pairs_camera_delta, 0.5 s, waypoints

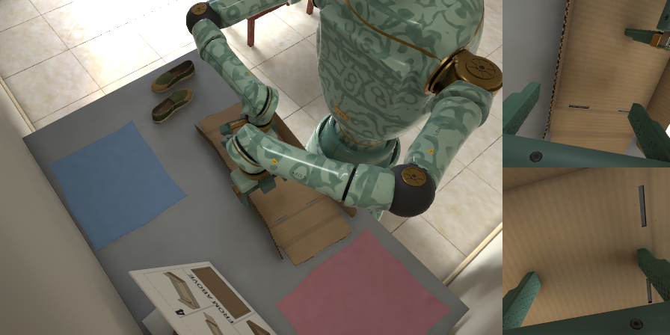R 16 -44 1097, -2 52 85, -51 -74 44, 110. L 31 49 948, 16 42 90, 84 -53 10, 100. Base. Camera 926, 2 -52 -85

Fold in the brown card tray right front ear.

R: position x=+0 y=+5 z=+12 rotation rx=+1.1 ry=+0.1 rz=-0.1 grip=+1 | L: position x=+0 y=+35 z=-18 rotation rx=-1.9 ry=-2.5 rz=+1.5 grip=-47 | base forward=+0 left=+0 turn_left=+0.0
